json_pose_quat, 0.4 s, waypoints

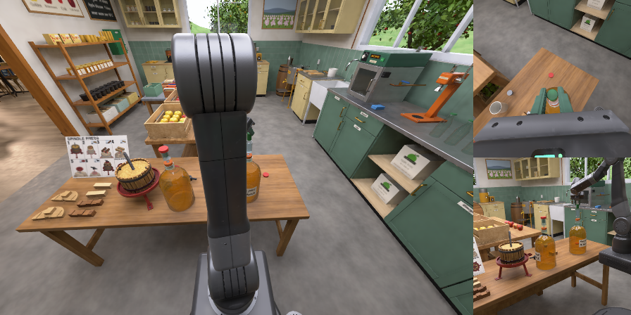R 579 -100 469, 41 -48 -78, -76 -65 0, 22. Base. Camera -83 -4 843, 78 -4 -62, -5 -100 0
{"arm": {"position": [0.579, -0.100, 0.469], "rotation": [0.140, 0.855, -0.397, 0.303], "gripper": 0.022}, "base": [0.000, 0.000, 0.000]}

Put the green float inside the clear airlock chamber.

{"arm": {"position": [0.579, -0.100, 0.450], "gripper": 0.000}}
